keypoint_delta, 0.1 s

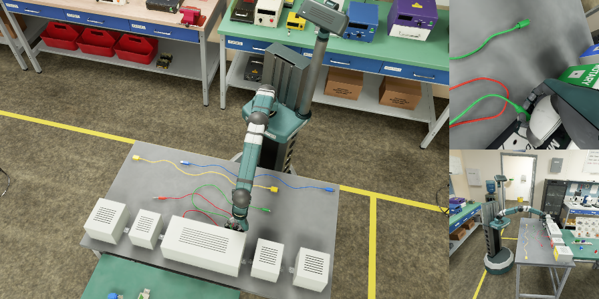R 28 1481 685, -64 75 -14, 76 61 -21, 3, tips 18 33 107, 19 57 109, 6 45 63. Base. Camera 2369, 0 79 61, 100 0 0

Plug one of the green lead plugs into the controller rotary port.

R499499499504503498498498500t501518489i504482488m500500500 B500500500
